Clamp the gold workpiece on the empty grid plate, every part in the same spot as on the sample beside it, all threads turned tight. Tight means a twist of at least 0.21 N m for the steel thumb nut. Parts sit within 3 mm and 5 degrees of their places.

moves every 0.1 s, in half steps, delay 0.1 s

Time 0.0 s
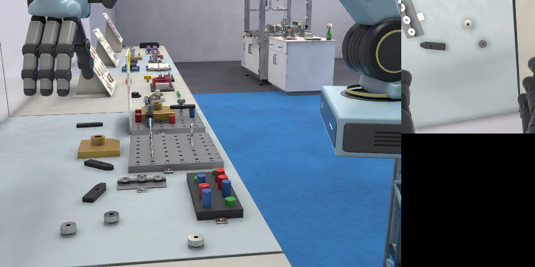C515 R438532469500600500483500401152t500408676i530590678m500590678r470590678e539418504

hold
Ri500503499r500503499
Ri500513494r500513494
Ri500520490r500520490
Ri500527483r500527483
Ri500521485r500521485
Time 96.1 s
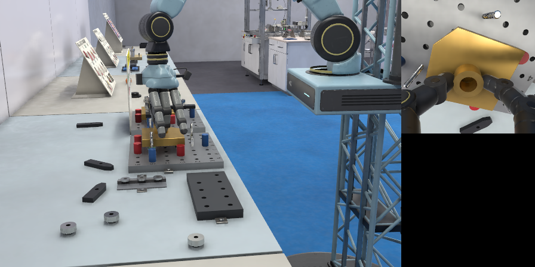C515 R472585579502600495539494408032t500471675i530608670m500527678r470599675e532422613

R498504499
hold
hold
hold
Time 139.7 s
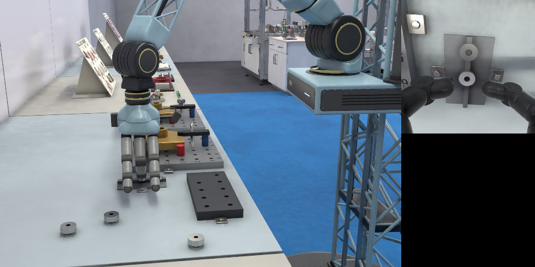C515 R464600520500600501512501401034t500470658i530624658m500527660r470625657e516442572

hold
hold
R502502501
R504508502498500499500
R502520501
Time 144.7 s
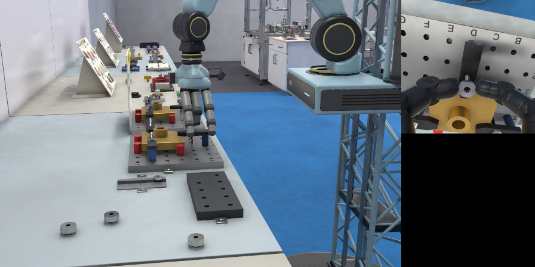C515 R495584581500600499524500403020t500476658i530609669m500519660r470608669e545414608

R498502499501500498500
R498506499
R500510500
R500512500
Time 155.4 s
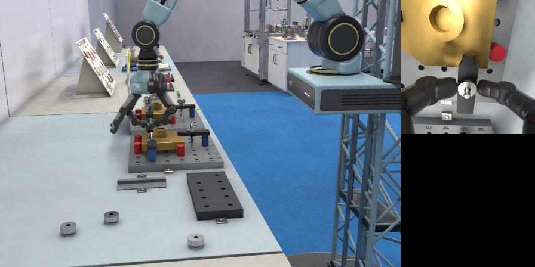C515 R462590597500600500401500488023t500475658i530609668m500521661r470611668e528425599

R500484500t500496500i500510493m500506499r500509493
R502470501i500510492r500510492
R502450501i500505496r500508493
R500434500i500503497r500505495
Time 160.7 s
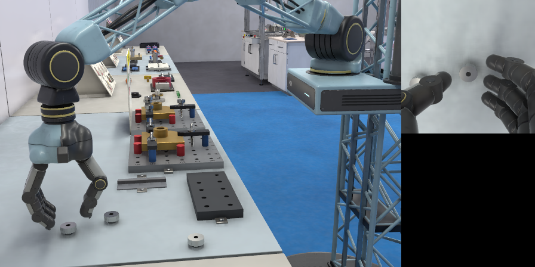C515 R436595456500600500403500475044t500465676i530532678m500532678r470532678e516482528

R497508501501502498500t500505500i500495500m500496500r500495500
R499524502t500508500i500492500m500492500r500492500
R499538502500500500500t500511500i500490500m500490500r500490500
R500532500t500501500i500500501m500500501r500500501
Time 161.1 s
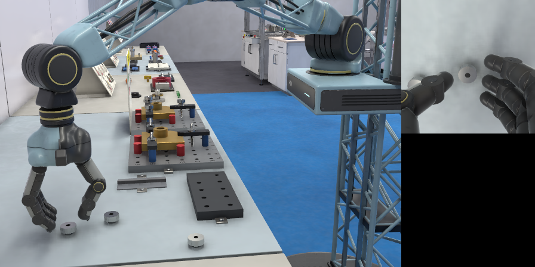C515 R435597456501600500403501476037t500468676i530528678m500528678r470528678e516484527

R500516500t500504499i500498500m500499500r500498500
Rt500500501i500498500m500498500r500498500
Rt500501500i500499500m500499500r500499500
Rt500503499i500498499m500498499r500498499
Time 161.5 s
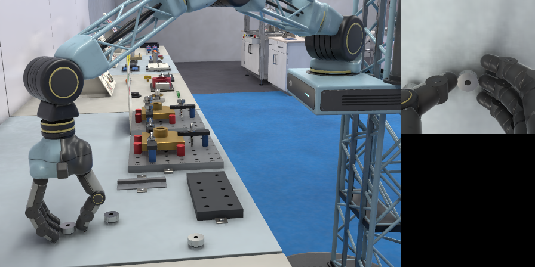C515 R435601456500600500403500475028t500473675i530524678m500525678r470524678e515487527

Rt500507498i500497499m500497499r500497499
Rt500508498i500496499m500496499r500496499
R500496500
R501480503m500494499
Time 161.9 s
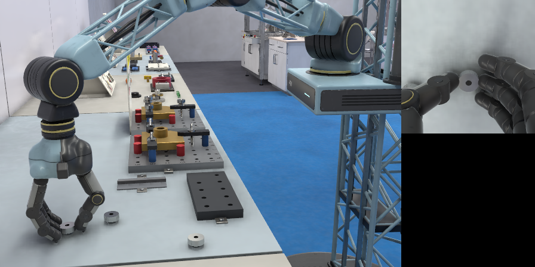C515 R435602456500600500403500475024t500476675i530521677m500524678r470521677e515487527

R502462505500498500500i500498500r500498500
R506438519500494500500m500492498
R511422537500486500500
R518424563500478500500i500499500r500499500
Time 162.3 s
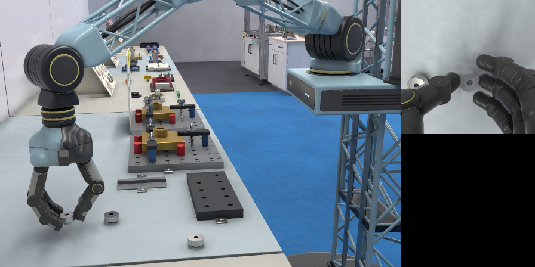C515 R436594457500600500404500473023t500477675i530519677m500524678r470519677e516480529

R526434582500470500500t500505499m500492498
R530448596500464500500r500499500
R533456608500462500500
R535466614500460500500
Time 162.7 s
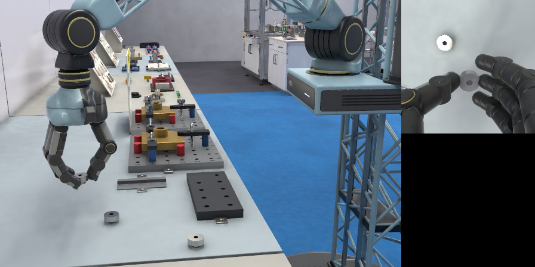C515 R441580474499600499412499453023t500477675i530518677m500524678r470518677e520458541

R534472615500458500500
R536480616501458498500
R535486618501458498500
R536490616500458500500
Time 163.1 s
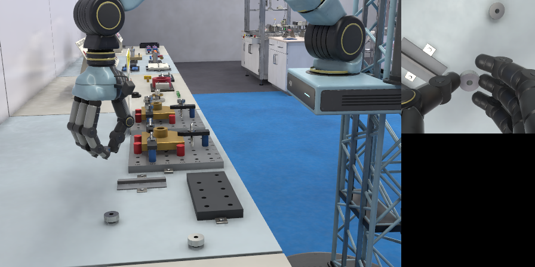C515 R449574498498600498430498428023t500477675i530518677m500524679r470517677e525439559

R536492616500458500500i500499500m500491498r500499500
R536494616501458498500
R535496618501458498500
R535498618501458498500
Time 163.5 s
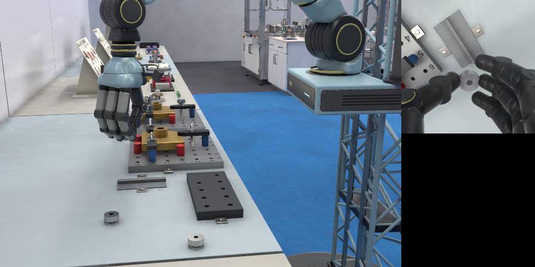C515 R457572524498600497457497410023t500477675i530517677m500524679r470517677e530428577

R536498616498458499500
R531500607498460499500m500491497
R528502597501464498500
R520510568501476498500t500504499
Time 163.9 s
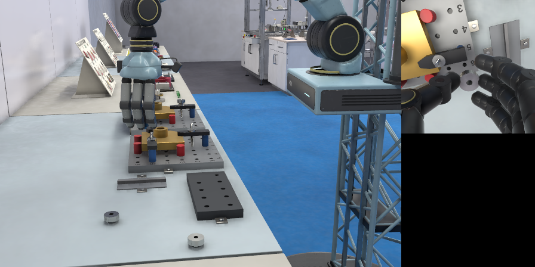C515 R464572548499600495487495401023t500477675i530517677m500524679r470517677e535421595

R511518537501488498500
R504520515501494498500r500501500
R500516504
R502510501m500492498
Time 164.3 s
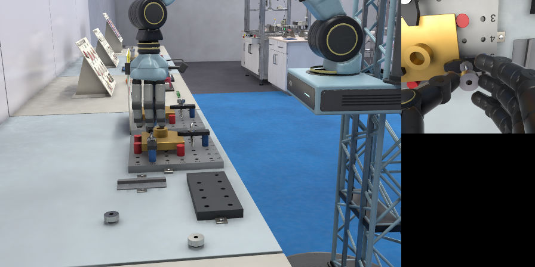C515 R467575558500600495500495400023t500477676i530517677m500523679r470517677e535420600

hold
hold
hold
R499502502501500503500
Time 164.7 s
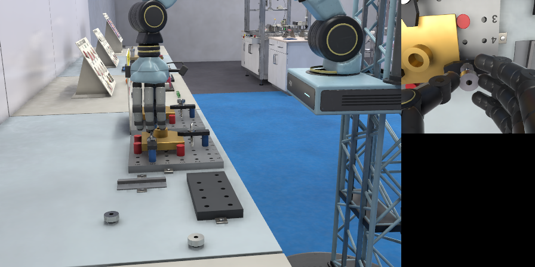C515 R467577558501600496500496400023t500477676i530517677m500524679r470517677e534421600

R499504502
R500508500
R500512500
R500520500
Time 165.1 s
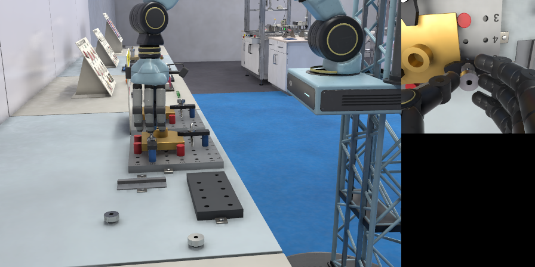C515 R467578559499600496500496400023t500477676i530517677m500524679r470517677e534421600

R500524500500508500500
R502516501500540500500
R503504499503574499500
R503498499504590500500
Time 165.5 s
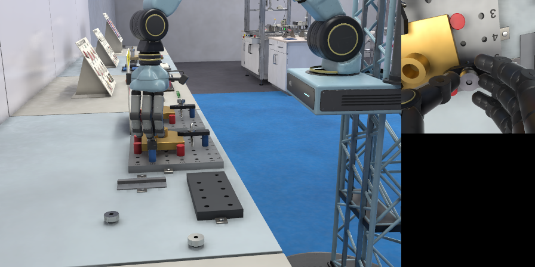C515 R467582559499600496480496402023t500477676i530517677m500524679r470517677e532423597

R501500498504594497500
R501498498504586497500t500504499
R500500500504552497500
hold
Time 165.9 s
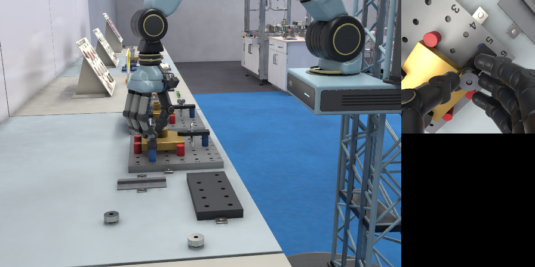C515 R467582558499600500425500434024t500477676i530517677m500524679r470517677e535422587

Ri500501500m500493497
hold
R500500500499500502500t500502499m500495498
R495500497496500503500t500501500i500499500m500498500
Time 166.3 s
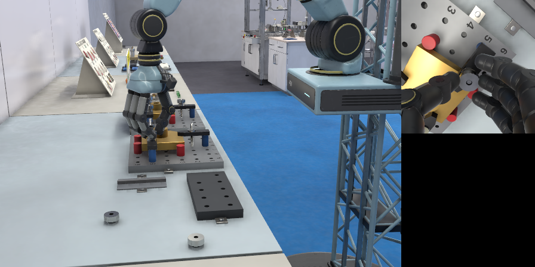C515 R467582558500600500423500436024t500477676i530518677m500524678r470517677e535422586

R492500494496500504500t500499500i500499500m500500501
R487500489i500501500m500501501r500501500
R487502485t500501499m500502500r500502500
R495502470t500502499i500502500m500503500
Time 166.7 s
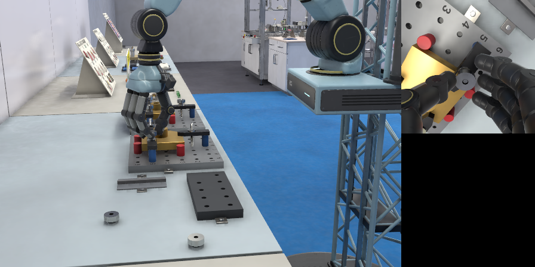C515 R466582557498600498423497436030t500471677i530518677m500524679r470518677e535422586

R499502457t500503499i500504500m500504500r500504500
R490502453t500502498i500509500m500507499r500509500
R474502458t500500498i500511501m500507500r500511501e490512475
R460500473i500509501m500504500r500509501e483516480
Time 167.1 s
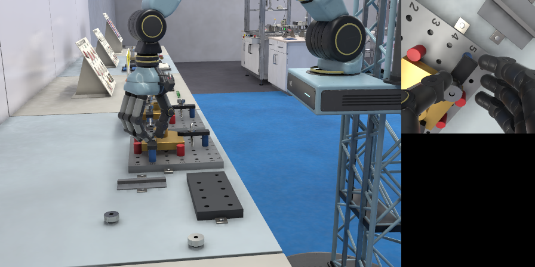C515 R465582549498600499423498437041t500465677i530524677m500529678r470524677e534423582

R453500487t500502498
R453500512499498502500i500503500
R461500534t500501499
R483500547i500501500r500501500
